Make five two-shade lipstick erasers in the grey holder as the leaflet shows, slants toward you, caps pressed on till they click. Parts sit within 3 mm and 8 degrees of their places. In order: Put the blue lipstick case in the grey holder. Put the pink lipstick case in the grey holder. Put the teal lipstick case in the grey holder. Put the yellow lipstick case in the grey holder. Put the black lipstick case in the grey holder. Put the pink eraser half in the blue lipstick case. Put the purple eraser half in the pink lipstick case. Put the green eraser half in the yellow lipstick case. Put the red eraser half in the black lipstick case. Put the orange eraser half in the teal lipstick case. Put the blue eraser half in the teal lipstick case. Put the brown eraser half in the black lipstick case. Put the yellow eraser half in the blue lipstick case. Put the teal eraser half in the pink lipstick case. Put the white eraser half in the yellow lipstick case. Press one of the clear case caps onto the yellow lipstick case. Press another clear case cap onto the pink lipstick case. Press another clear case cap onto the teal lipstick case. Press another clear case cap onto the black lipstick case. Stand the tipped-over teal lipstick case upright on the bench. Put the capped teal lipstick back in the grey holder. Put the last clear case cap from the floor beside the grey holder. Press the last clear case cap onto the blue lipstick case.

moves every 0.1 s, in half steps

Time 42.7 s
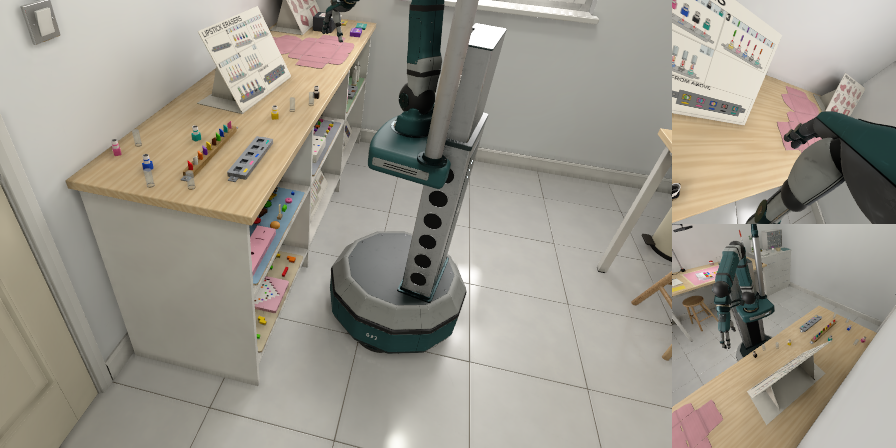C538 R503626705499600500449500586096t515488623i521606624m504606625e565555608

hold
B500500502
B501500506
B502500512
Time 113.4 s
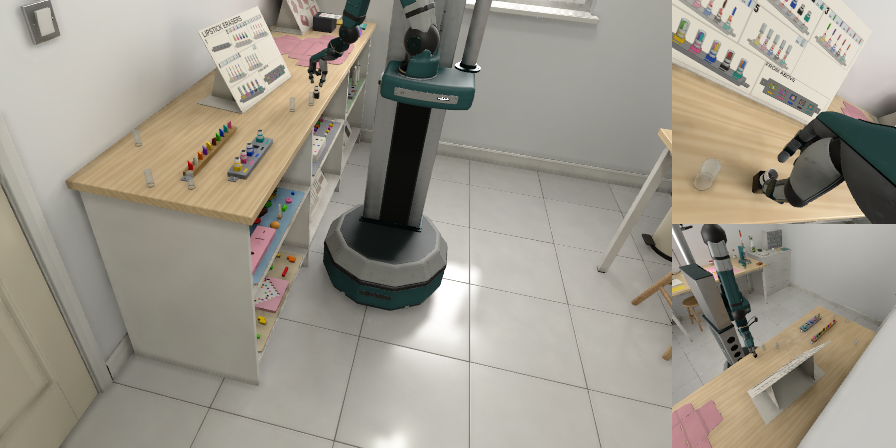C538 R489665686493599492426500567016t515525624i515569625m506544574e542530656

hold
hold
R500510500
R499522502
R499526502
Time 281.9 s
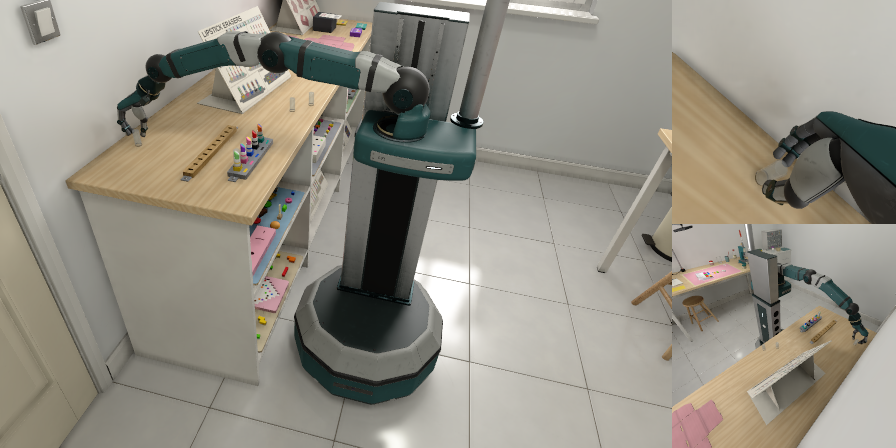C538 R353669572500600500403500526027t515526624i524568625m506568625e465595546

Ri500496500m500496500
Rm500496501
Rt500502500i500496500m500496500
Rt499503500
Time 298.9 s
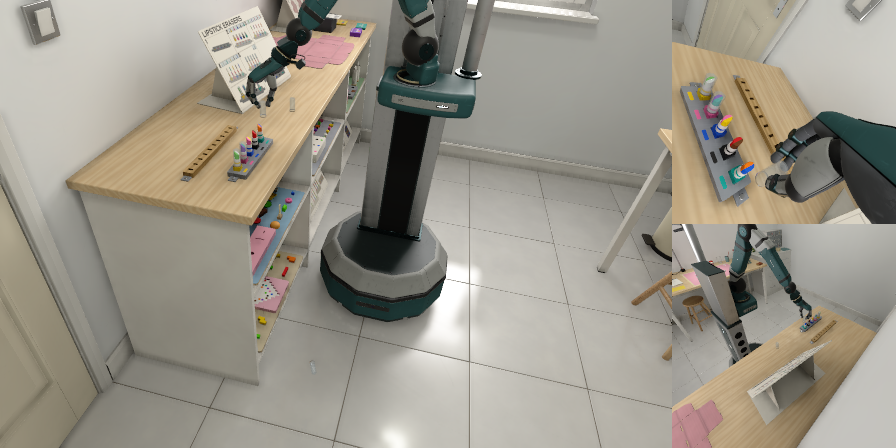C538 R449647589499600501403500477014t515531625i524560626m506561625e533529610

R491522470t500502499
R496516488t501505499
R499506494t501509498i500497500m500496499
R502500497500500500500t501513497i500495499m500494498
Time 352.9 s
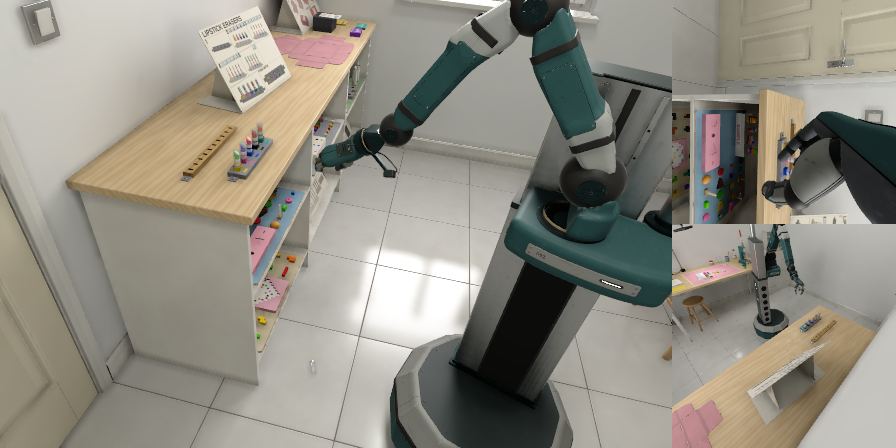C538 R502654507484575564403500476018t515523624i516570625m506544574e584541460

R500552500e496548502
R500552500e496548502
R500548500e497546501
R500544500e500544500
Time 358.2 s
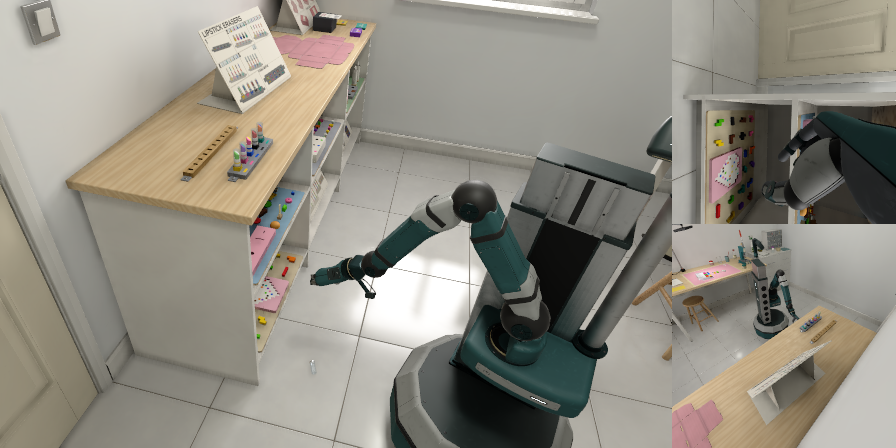C538 R502757507484575564403500476018t515523624i516570625m506544574e583642461

R500540500e500540500
R500540500e500540500
R500538500e501540498
R500542500e500542500
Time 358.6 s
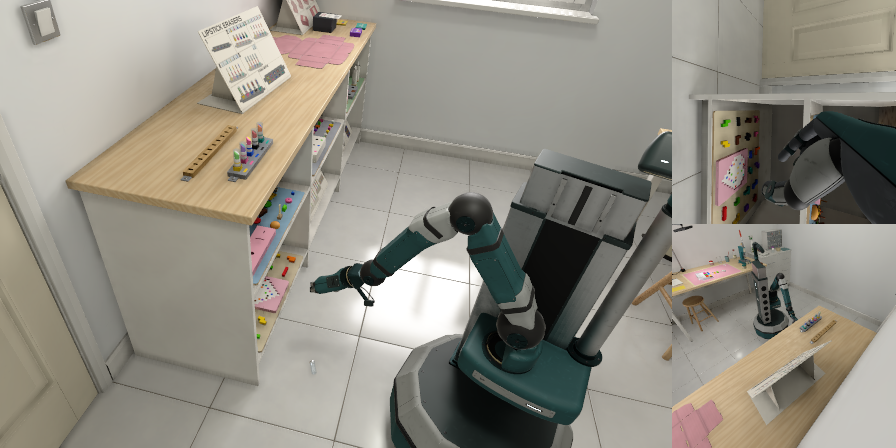C538 R502766507484575564403500476018t515523624i516570625m506544574e583651460

R500544500e500542500
R498542499e500542500
R500538500e503540499
R500532500e507538497
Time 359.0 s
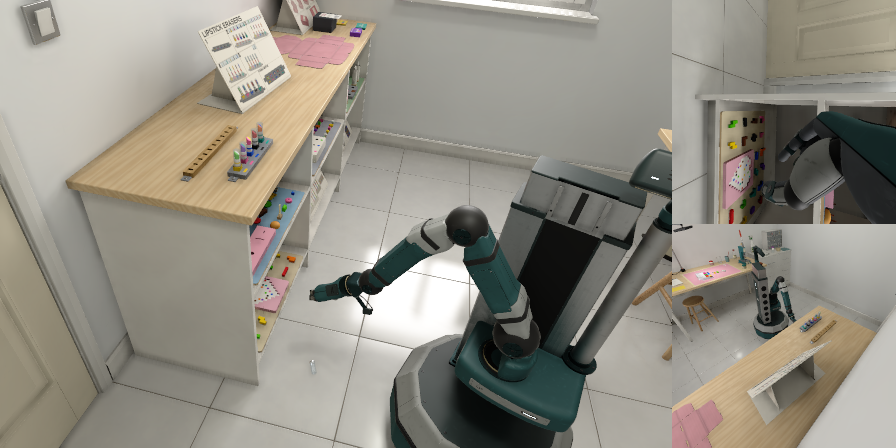C538 R502775507484575564403500476018t515523624i516570625m506544574e583660460

R500524500e508530495
R500516500e504518498
hold
hold
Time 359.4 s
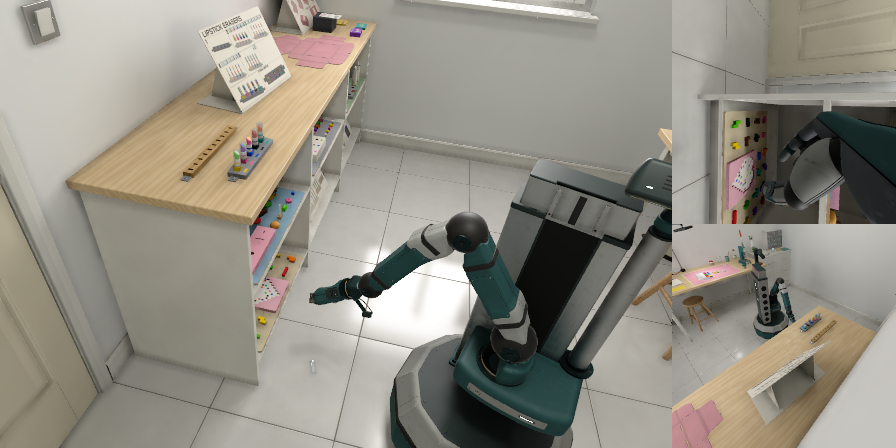C538 R502777507484575564403500476018t515523624i516570625m506544574e584664460

R500504500
R500522500
R500544500
R500578500
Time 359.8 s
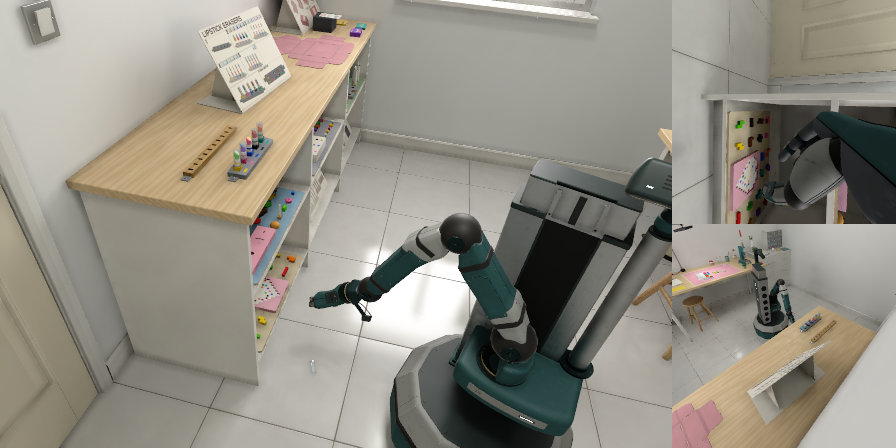C538 R502783508484575564403500476018t515523624i516570625m506544574e581666461

R500604500
R501620498
R499624497
R499626497
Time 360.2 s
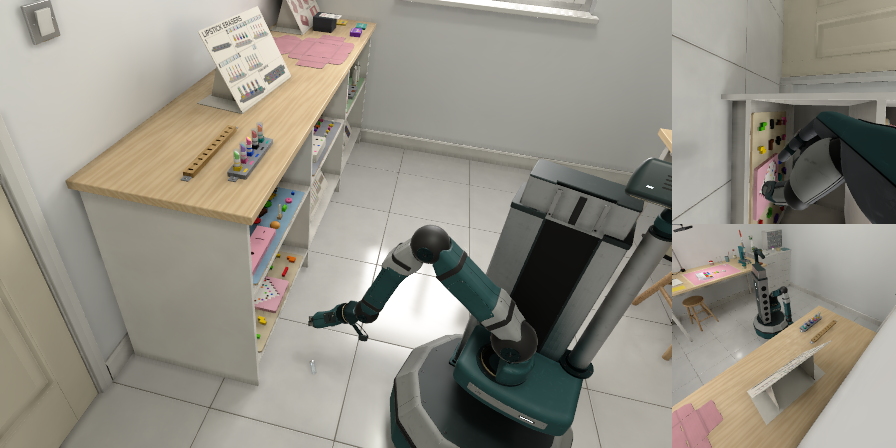C538 R502809508484575564403500476018t515523624i516570625m506544574e567682469

R499626497
R501624498
R499624497
R498624499
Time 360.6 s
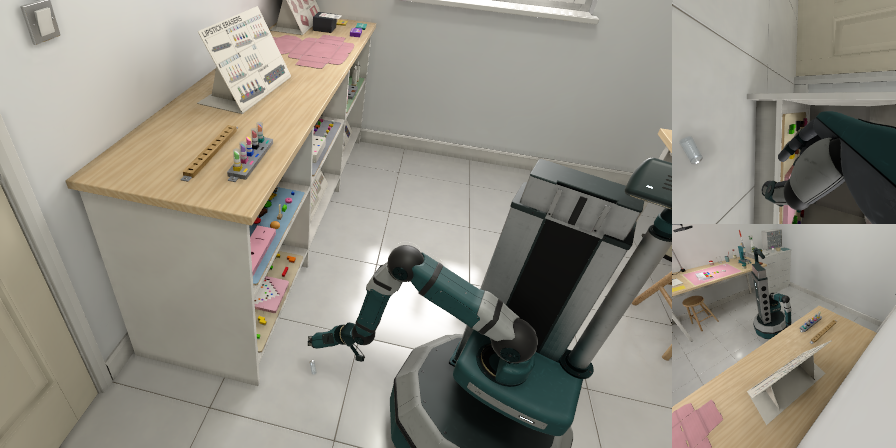C538 R502836508484575564403500476018t515523624i516570625m506544574e556704474

R499626497
R499622497
R499612497
R499588497
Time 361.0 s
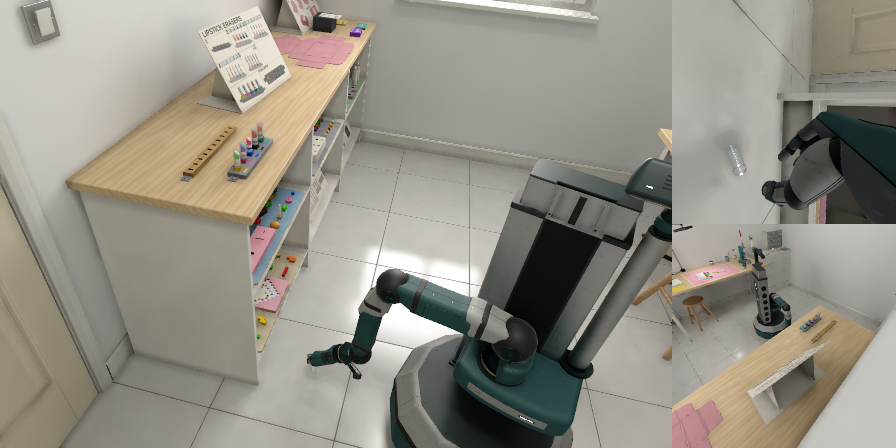C538 R502861508484575564403500476018t515523624i516570625m506544574e552729477

R499560497
R499528497
hold
R498500499
hold
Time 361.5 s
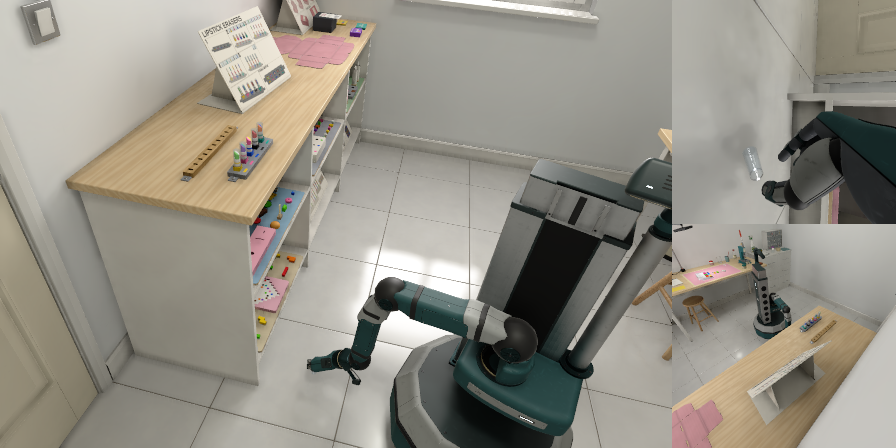C538 R502866507484575564403500476018t515523624i516570625m506544574e551737477

R498502499
R494506498496502500500
R489514498492504497500
R488516500492504497500
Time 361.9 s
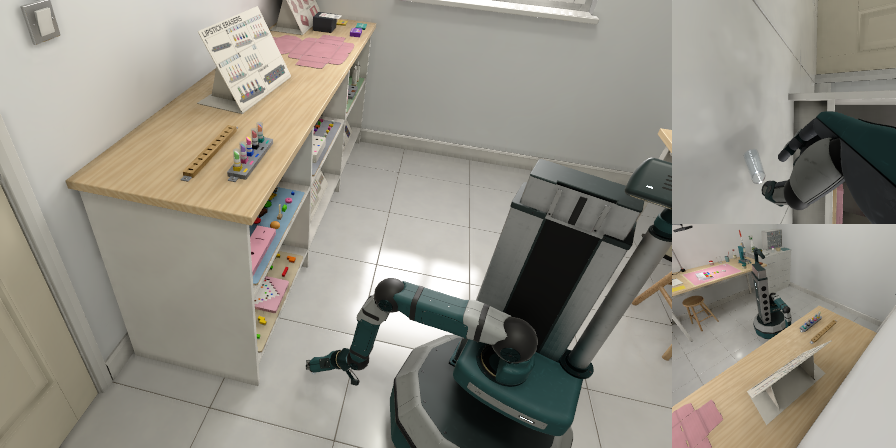C538 R501867507485576563403500476018t515523624i516570625m506544574e551738476

R489516498492504497500
R492510497
hold
hold
hold
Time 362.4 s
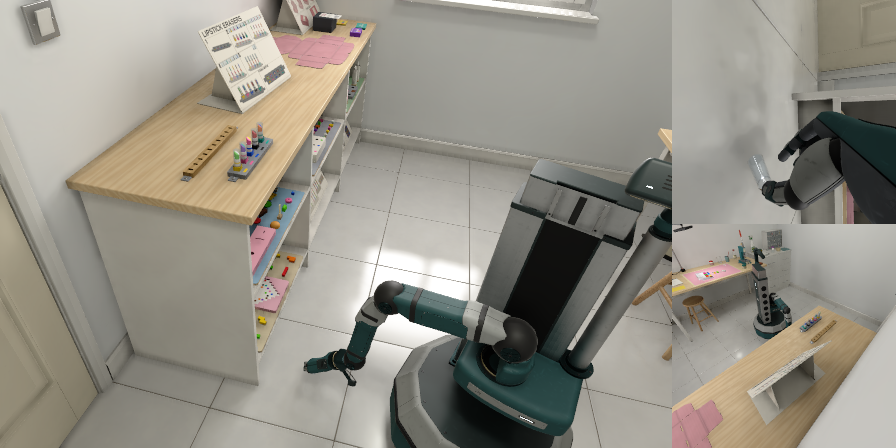C538 R500870507487579560402500478018t515523624i516570625m506544574e551740476

hold
hold
R498500499
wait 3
R500512500
R501522498502500501500
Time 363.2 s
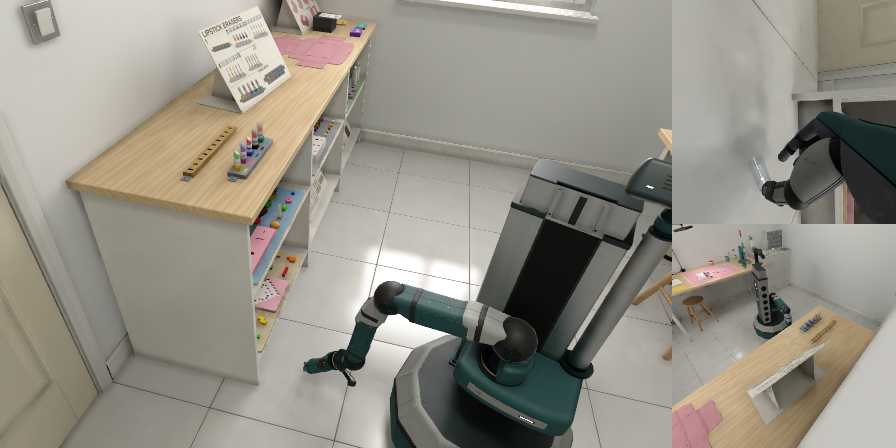C538 R499871507487579560402500478018t515523624i516570625m506544574e551741476

R501524498
R498520499
R500516500
R501514498
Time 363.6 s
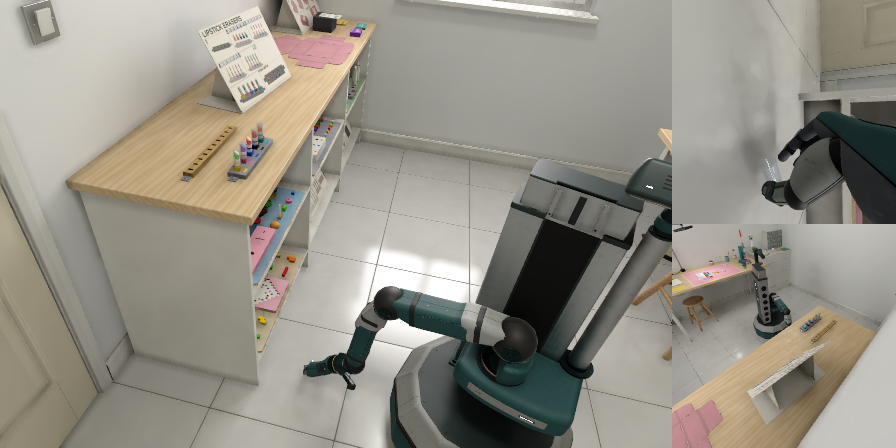C538 R499875507486579560402500478018t515523624i516570625m506544574e552746476

R500510500
R498506499
hold
R500502500
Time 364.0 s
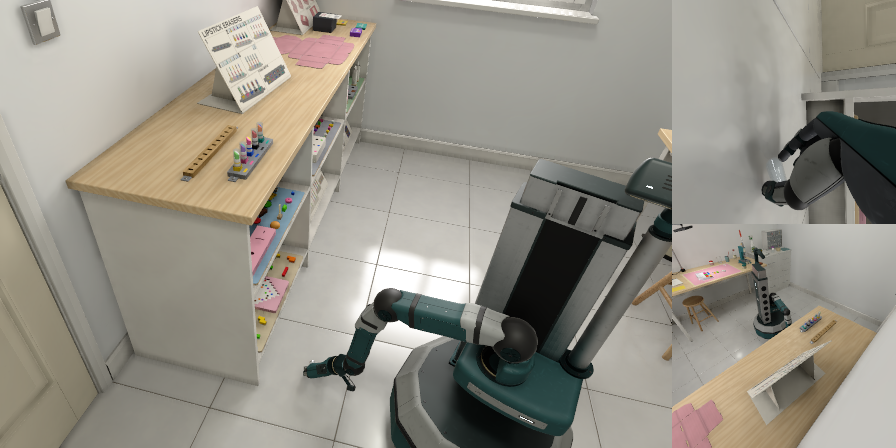C538 R499877506486579560402500478018t515523624i516570625m506544574e552747475

Rt500504500i500497500
hold
Ri500496500
Rt500503500i500496500
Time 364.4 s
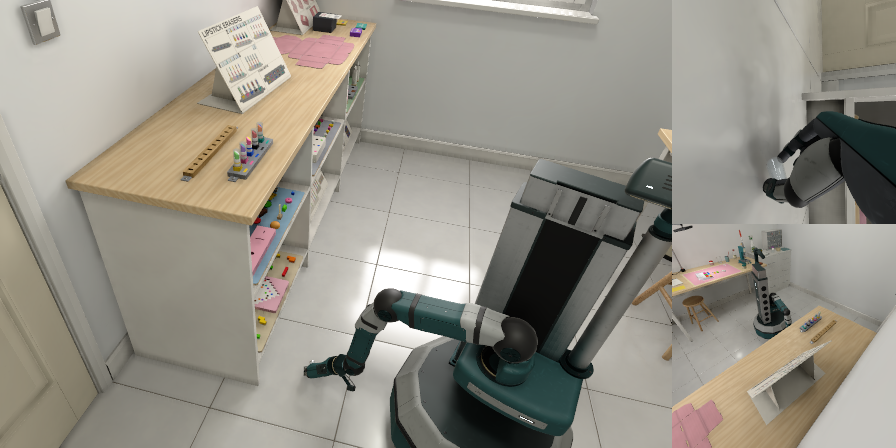C538 R499877507486579560402500478013t516527624i516567625m506544574e552747476

Rt500503500
Ri500496500
Rt500503500i500496500
Rt500503500i500496500
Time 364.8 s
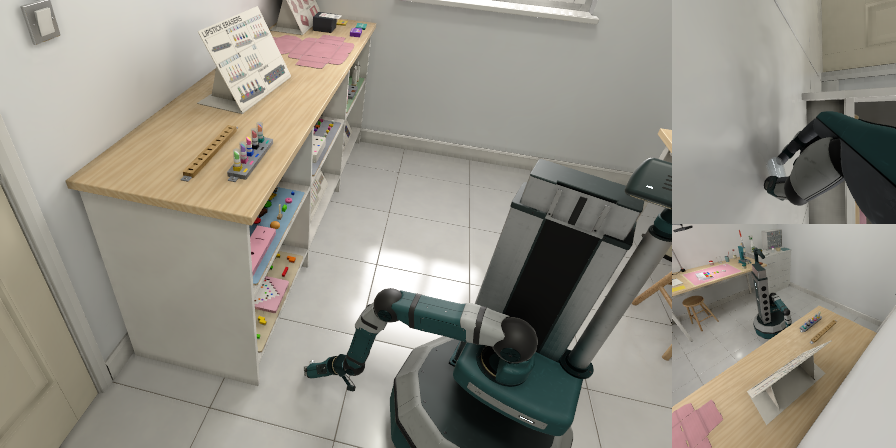C538 R499877507486579560402500478009t516529624i516563625m506544574e552747476

Rt499499500i499500500
Rt500503499i500497499m500500499
Rt500505499i501495498m500500497
Ri501494499
Rm500500497
